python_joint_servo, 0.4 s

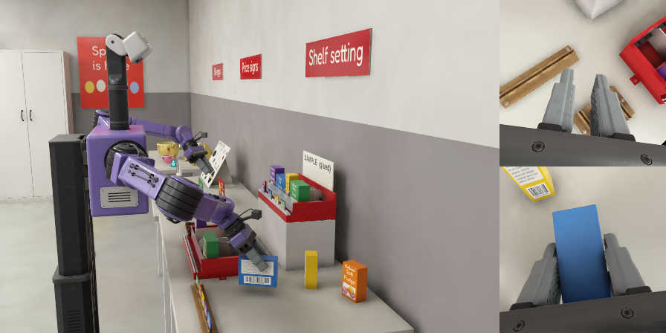R joints 77 69 73 133 -3 93 75, 459 -279 93, 59 -26 -76, -40 -92 0, 44. L joints 61 119 108 119 123 58 -79, 402 431 249, 49 -50 -71, -71 -70 0, 20. Torso joints 787. Base. Camera 104 -1560 628, 23 96 -18, 97 -24 0
right.servo_j([1.352, 1.209, 1.269, 2.321, -0.052, 1.624, 1.310])
right.gripper.move(0.044)
left.servo_j([1.070, 2.084, 1.892, 2.081, 2.150, 1.014, -1.376])
left.gripper.move(0.020)
torso.move(0.787)
base.move(0.000, 0.000, 0.000)

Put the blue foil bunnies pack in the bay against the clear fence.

right.servo_j([1.477, 1.193, 1.335, 2.406, 0.150, 1.514, 1.068])
right.gripper.move(0.038)
